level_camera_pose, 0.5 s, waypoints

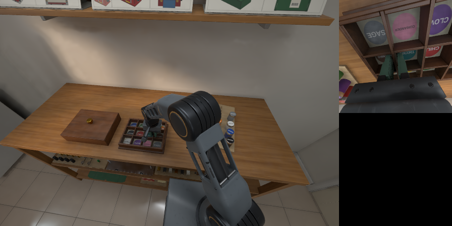R -92 640 408, -1 100 0, -99 -1 12, 14. Base. Camera 1569, 0 75 66, 100 0 0
R477660352499600500401499512014 B500500500

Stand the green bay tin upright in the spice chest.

R486642352499600500402499521053
